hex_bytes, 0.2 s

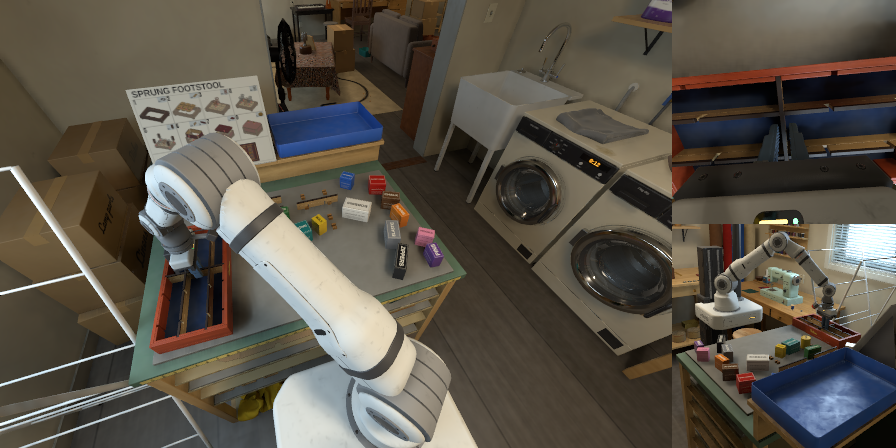R -404 661 428, 0 100 0, 28 0 -96, 14. Base. Camera 715, 0 73 68, 100 0 0

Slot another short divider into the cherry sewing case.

7FB809704800800800DEE800800800
